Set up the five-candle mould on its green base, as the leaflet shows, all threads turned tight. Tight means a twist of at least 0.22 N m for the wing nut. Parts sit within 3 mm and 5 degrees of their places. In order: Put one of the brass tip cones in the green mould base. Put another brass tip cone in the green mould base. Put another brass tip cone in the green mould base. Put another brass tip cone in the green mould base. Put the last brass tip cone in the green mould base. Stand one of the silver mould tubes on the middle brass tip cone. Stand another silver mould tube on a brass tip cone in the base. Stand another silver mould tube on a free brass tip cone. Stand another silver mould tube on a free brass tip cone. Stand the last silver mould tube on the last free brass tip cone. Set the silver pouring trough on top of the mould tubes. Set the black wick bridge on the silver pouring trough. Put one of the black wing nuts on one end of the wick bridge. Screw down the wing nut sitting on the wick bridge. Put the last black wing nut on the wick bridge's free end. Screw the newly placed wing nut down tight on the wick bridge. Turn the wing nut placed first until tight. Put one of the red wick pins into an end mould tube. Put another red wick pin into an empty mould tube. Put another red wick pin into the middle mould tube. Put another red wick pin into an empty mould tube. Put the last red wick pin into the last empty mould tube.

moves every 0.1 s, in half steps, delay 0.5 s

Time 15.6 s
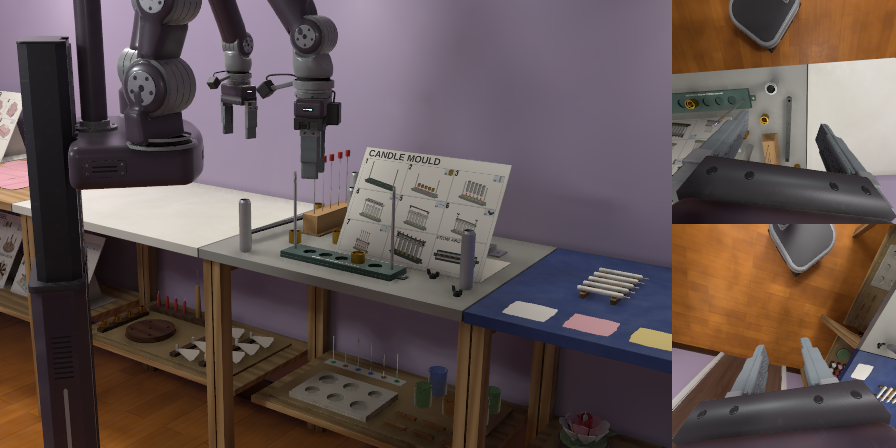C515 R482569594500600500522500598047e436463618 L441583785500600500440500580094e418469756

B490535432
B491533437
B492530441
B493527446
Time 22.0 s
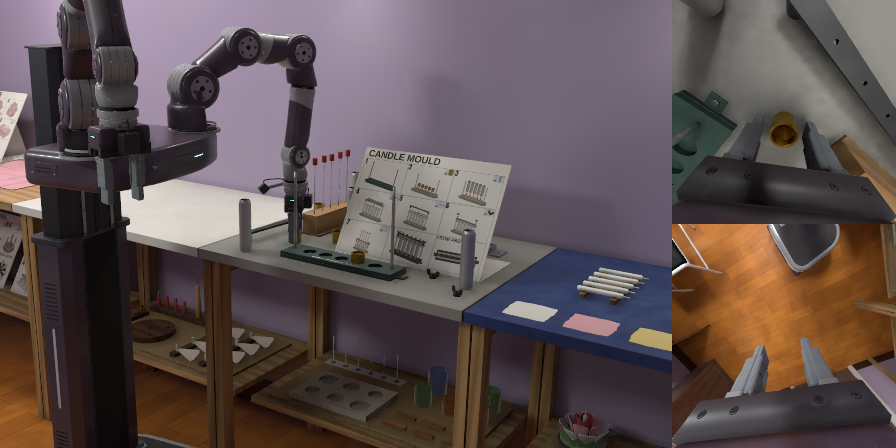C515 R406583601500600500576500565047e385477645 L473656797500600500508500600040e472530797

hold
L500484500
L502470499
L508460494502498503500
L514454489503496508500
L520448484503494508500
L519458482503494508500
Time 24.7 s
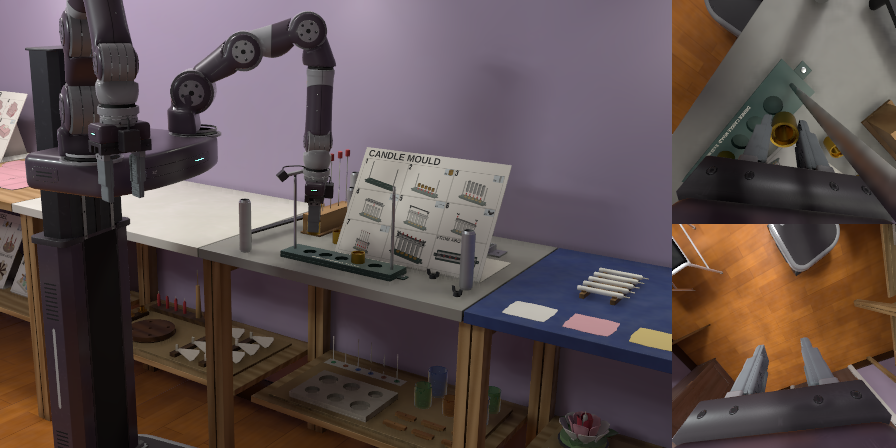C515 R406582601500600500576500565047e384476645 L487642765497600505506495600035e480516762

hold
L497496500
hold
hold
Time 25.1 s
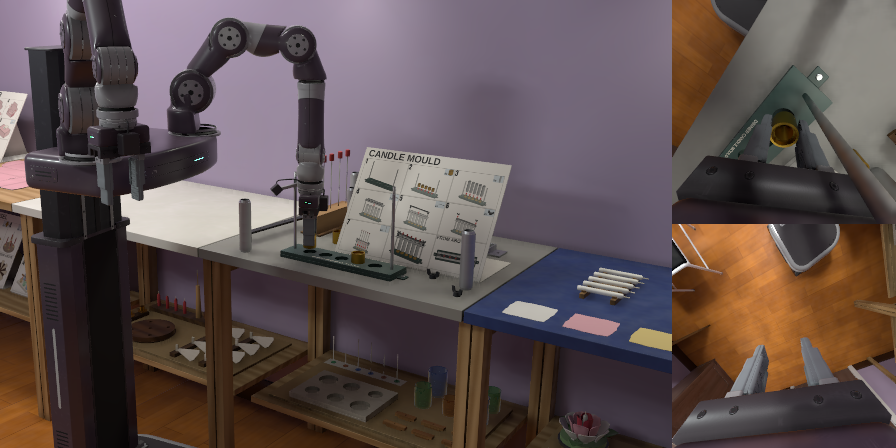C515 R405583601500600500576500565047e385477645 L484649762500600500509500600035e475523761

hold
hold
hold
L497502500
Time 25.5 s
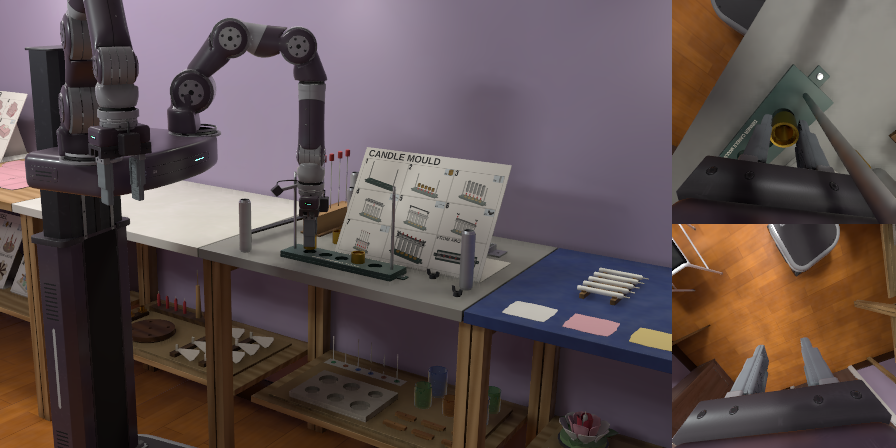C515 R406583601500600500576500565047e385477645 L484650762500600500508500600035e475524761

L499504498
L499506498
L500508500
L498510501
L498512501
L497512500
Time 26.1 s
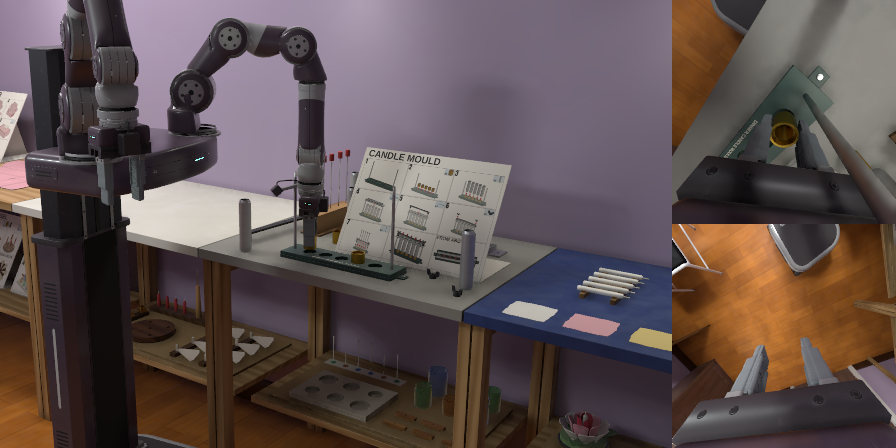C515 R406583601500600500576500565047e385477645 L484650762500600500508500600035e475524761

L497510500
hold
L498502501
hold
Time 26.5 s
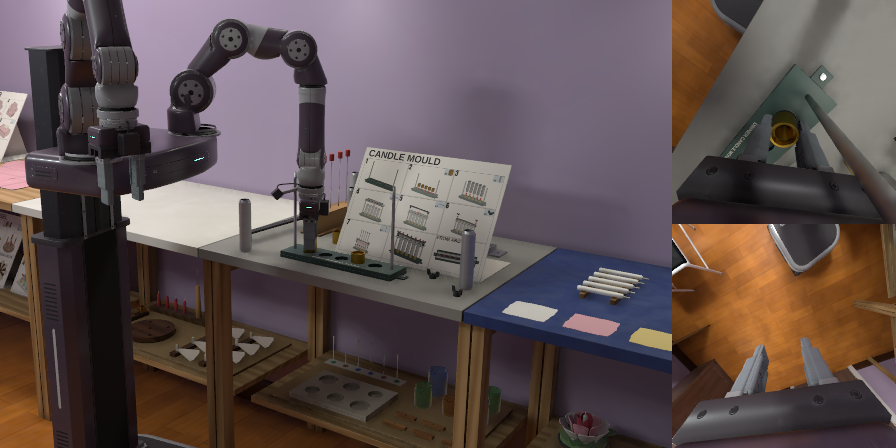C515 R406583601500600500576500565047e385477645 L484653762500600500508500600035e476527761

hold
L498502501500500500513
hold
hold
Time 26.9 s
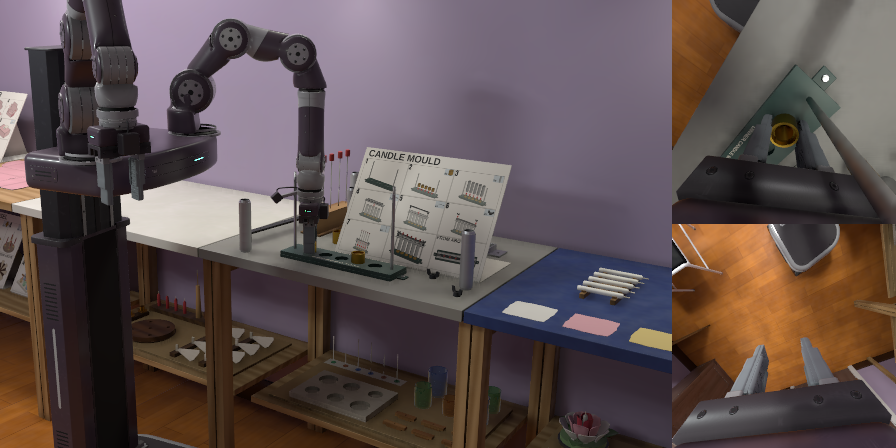C515 R405583601500600500576500565047e385477645 L484654762500600500508500600035e475528761

hold
hold
hold
L498486501
L498472501
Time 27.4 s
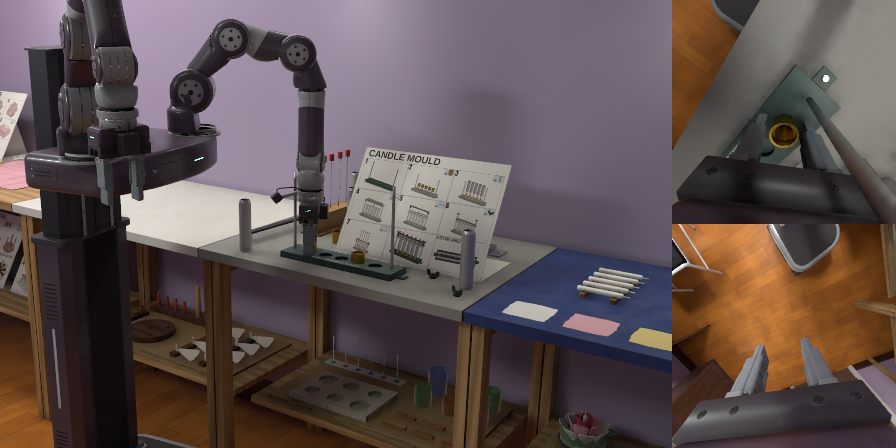C515 R406583601500600500576500565047e385477644 L484655762500600500509500600048e475528761

L501452502
L504440505503500500500
L511432514504502499500
L516430523504502499500
L517438540503500498500
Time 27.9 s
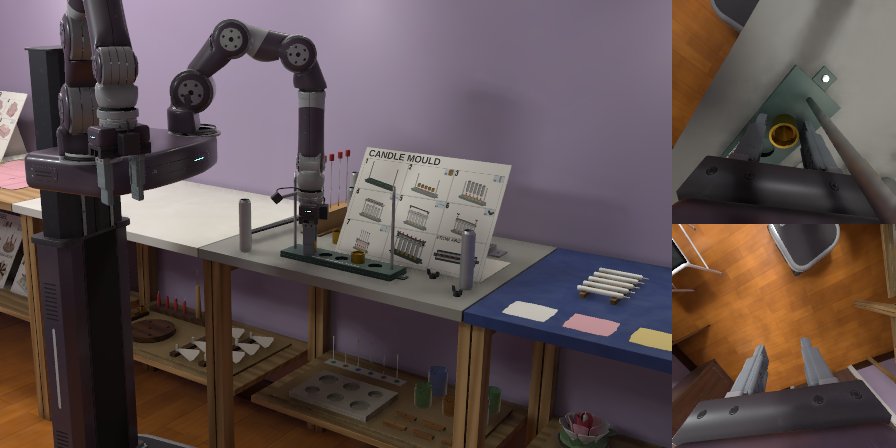C515 R406583601500600500576500565047e385477645 L484654762500600500509500600048e475528761

L516454559501500494500
L521480575499500488500
L527508583498500484500
L532528586498500481500
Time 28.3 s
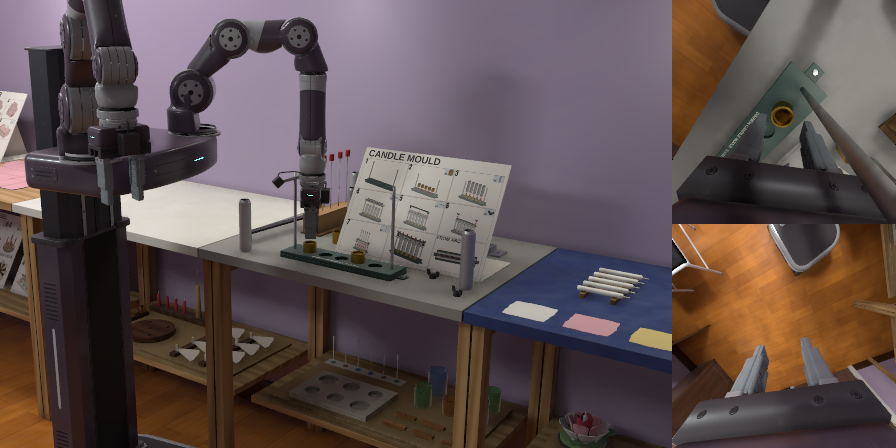C515 R406583601500600500576500565047e385477645 L486642763501600502509498600048e476516761

L539538589497498480500
L542540576497498480500
Re500500500 L541538559498500481500e478558537
L534530540499500486500
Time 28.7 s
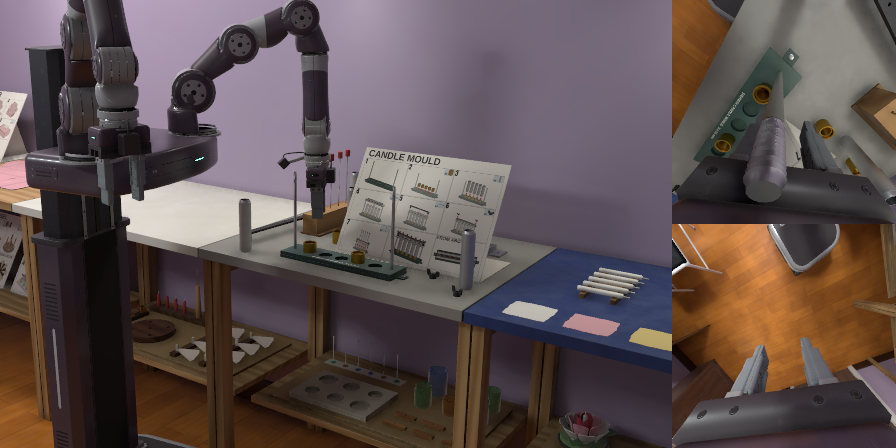C515 R406583601500600500576500565047e385477645 L490633774505600502509498600048e475507770

L521520524498500491500
L513510513498500494500
hold
hold
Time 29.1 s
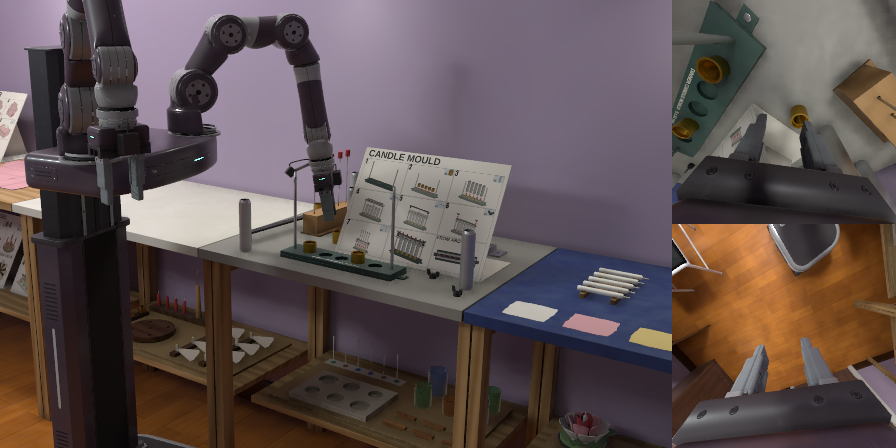C515 R405583601500600500576500565047e385477644 L498640791518598499508500600048e468518782

hold
hold
hold
L502500499
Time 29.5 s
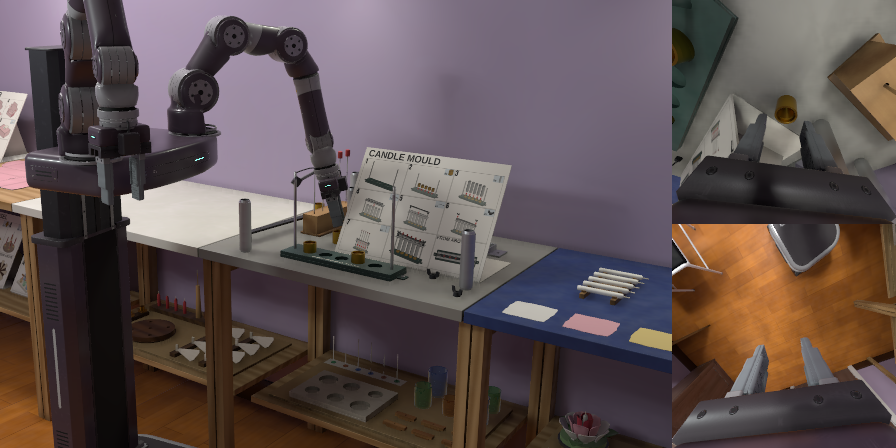C515 R406583601500600500576500565047e385477645 L504645797525597497509501600048e467525787

hold
L499498498
hold
hold
L497508500500500500509
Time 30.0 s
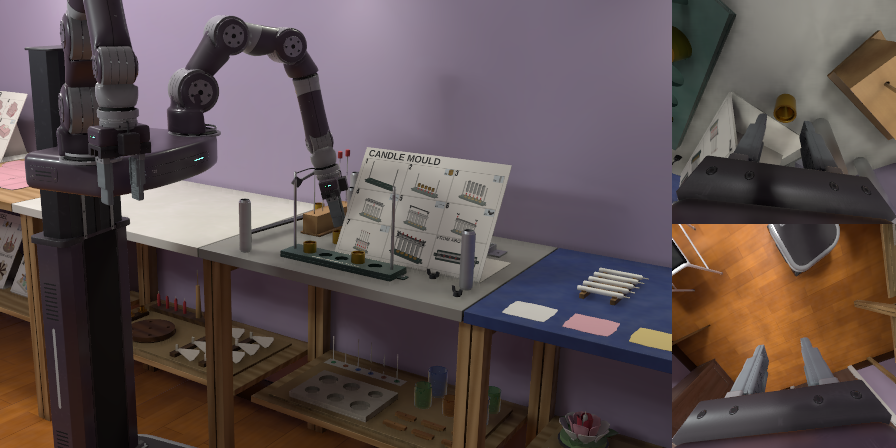C515 R406583601500600500576500565047e385477645 L504645797526597497508501600048e467525787

L497520500
L498534501
L498542501
L498536501502498499500
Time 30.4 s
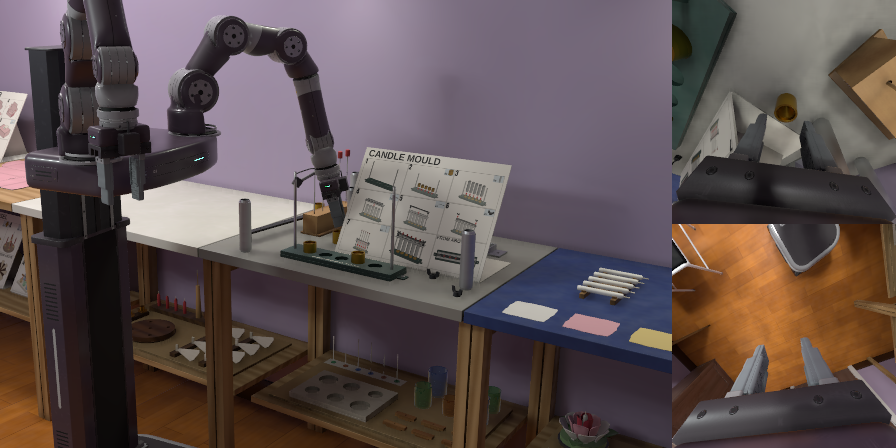C515 R406583601500600500576500565047e385477645 L504645796526597497508501600048e467525786

L497522500
hold
L497500500
L498498501
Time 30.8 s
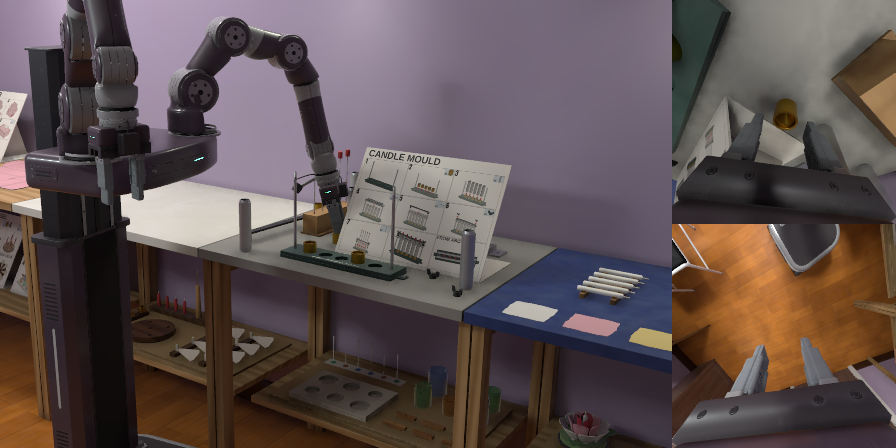C515 R406583601500600500576500565047e385477645 L504652797526597497509501600057e467532787

hold
hold
hold
L497498500500500500460
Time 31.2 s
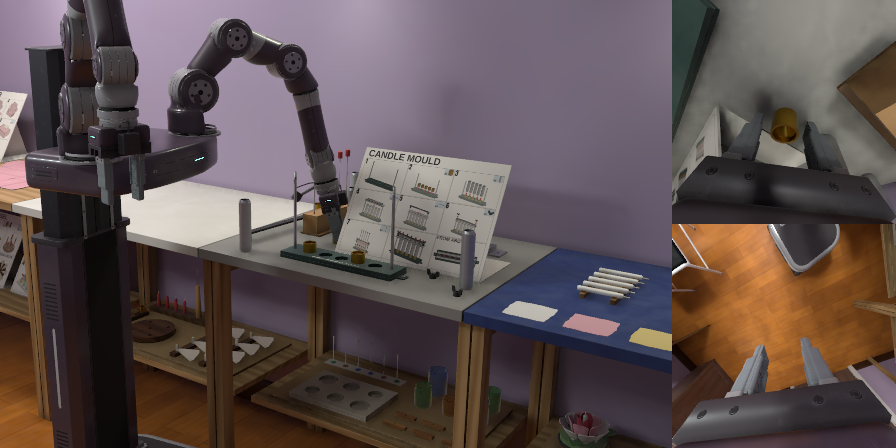C515 R406583601500600500576500565047e385477645 L504655796526597498508500600057e466535786

L497498500500500500460
L500498500500500500460
L500498500500500500490
L500498500500500500490
L497498500500500500490
hold
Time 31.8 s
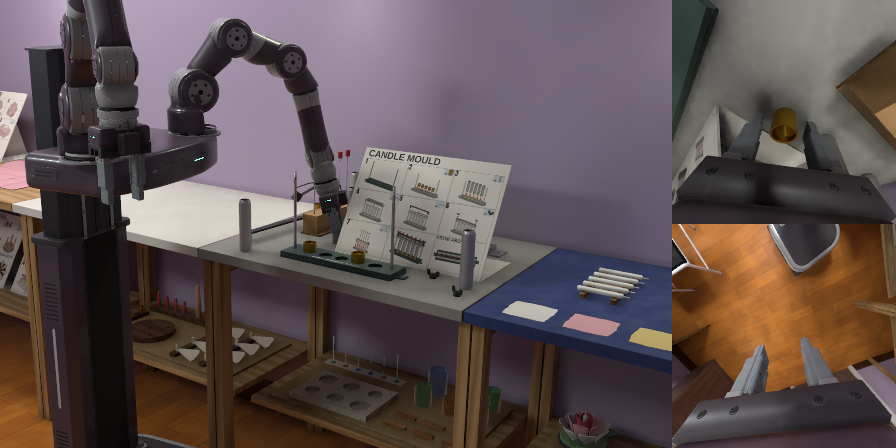C515 R406583601500600500576500565047e385477645 L504655797526597498508500600035e466535786

hold
hold
hold
hold
hold
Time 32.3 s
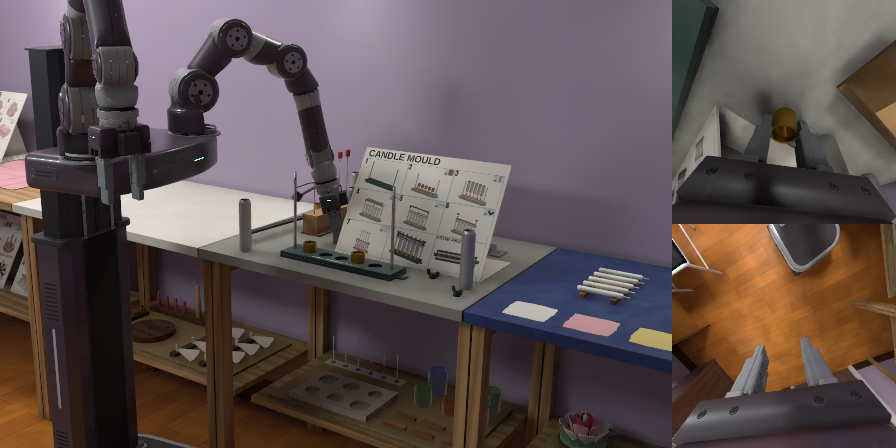C515 R406583601500600500576500565047e385477645 L504655797526597498508500600034e467535786

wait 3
L498486501
L496474501
L491460492
L479452476500500503500
L467434455499498506500
L460420433501496507500
L459422415502496506500
L463432404504498505500
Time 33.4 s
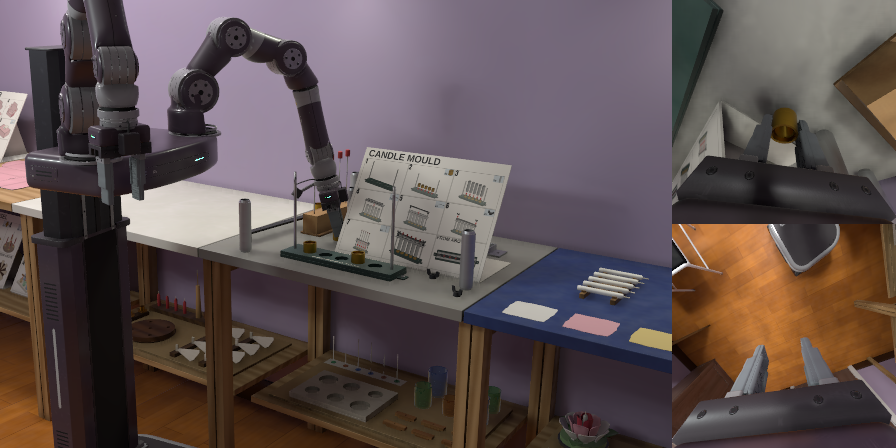C515 R406583601500600500576500565047e385477645 L503651796526597498508500600034e466531786

L479456402502498503500
L496484404500500500500
L508526413498502497500
L514558420496504495500
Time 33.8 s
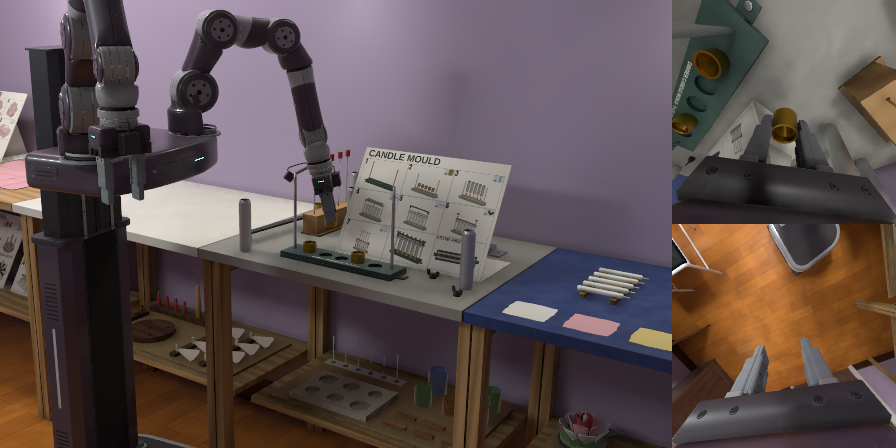C515 R406583601500600500576500565047e385477645 L497638786523597500506499600034e463519779

L509570440495504494500
L501564459495504494500
L495546478496504495500
L495526491498502497500
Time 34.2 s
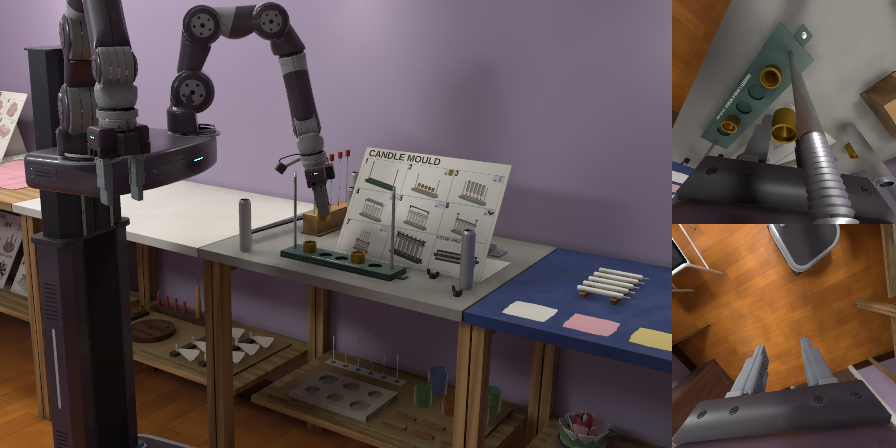C515 R405583601500600500576500565047e385477645 L494631767522598502505497600034e458510765

L498512497
L499506498
hold
hold
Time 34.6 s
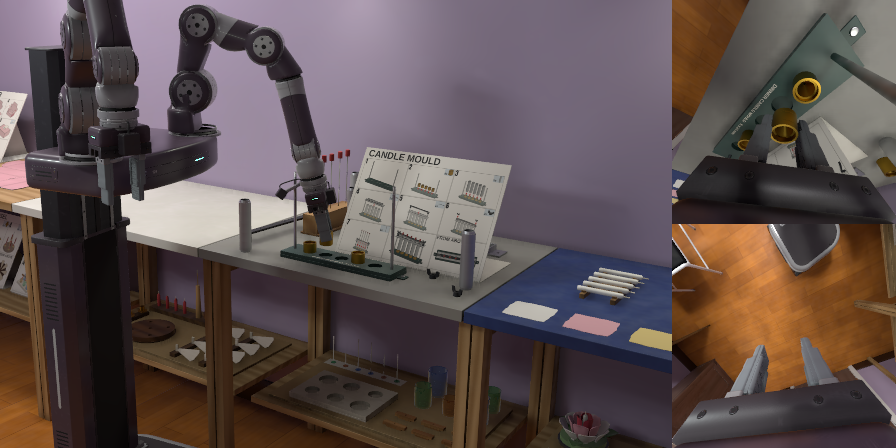C515 R406583601500600500576500565047e385477645 L495646755525597499508499600034e455526756

hold
hold
hold
hold
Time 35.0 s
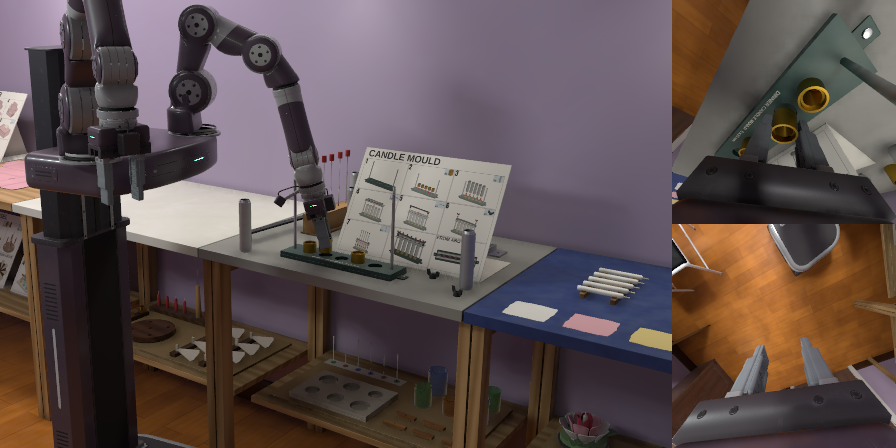C515 R406583601500600500576500565047e385477645 L495649754526597498508500600034e454529756

L498500501
L498504501
L498506501
L498506501
L498508501
L498512501
L498512501
L498510501
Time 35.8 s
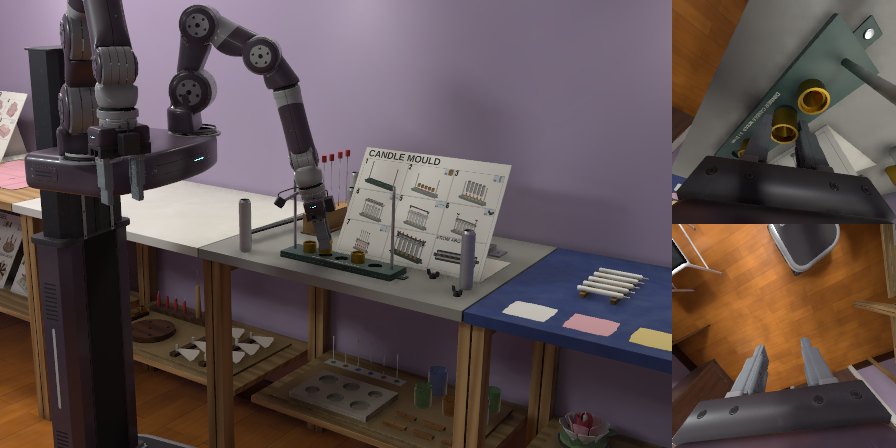C515 R406583601500600500576500565047e385477645 L495649754526597498508500600034e454529756

L498506501
hold
hold
hold
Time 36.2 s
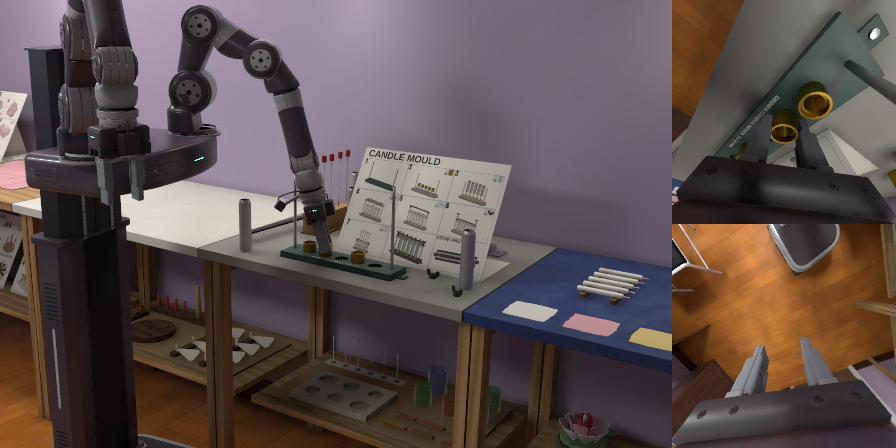C515 R406583601500600500576500565047e385477645 L495652754526597498508500600034e454532756

L498500501500500500513
hold
hold
hold
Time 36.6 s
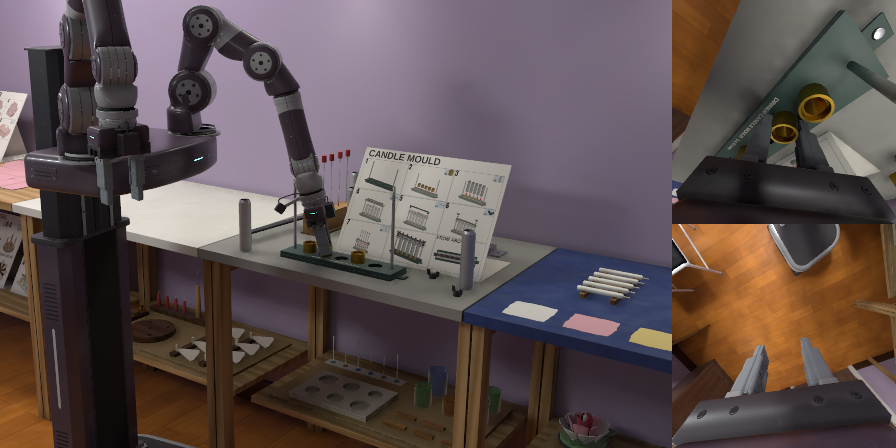C515 R405583601500600500576500565047e385477644 L495653754526597498508500600034e455533756

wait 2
L498484501500500500510
L498464501
L498434504
L495410509
L490394526501500502500
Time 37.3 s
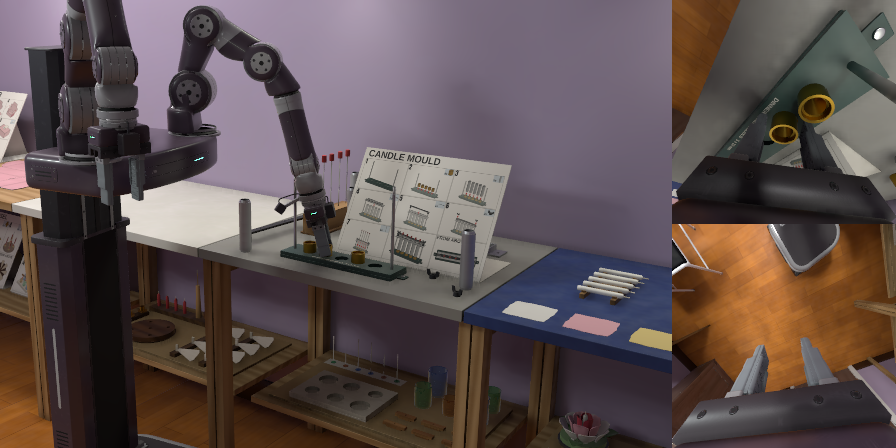C515 R406583601500600500576500565047e385477645 L495653754525597498508500600047e455533756

L484390548500500503500
L479402573501500504500
L478418591501500504500
L481436609499500506500
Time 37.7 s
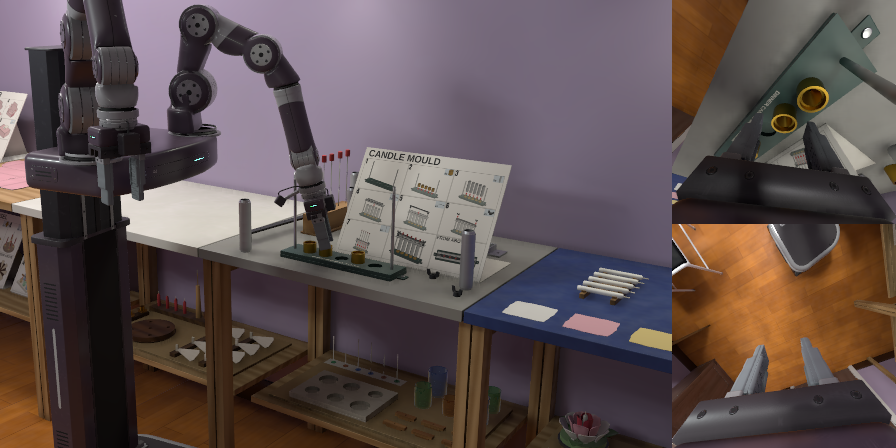C515 R406583601500600500576500565047e385477645 L495646755526597498508500600057e454526756

L489450618
L501462621501500504500
L515470623501500504500
L534476618501500504500
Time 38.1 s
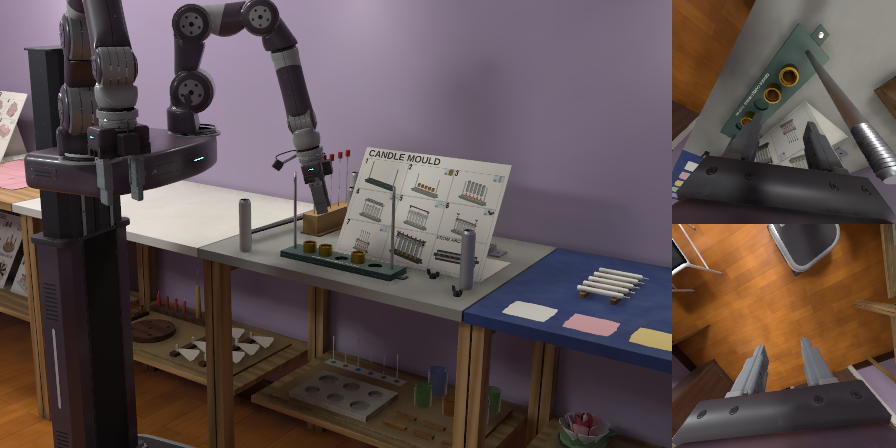C515 R405583601500600500576500565047e385477644 L492623766524597498508500600057e453500765

L554480613502498506500
L572486601
L588494589504498505500
L598512573502500503500
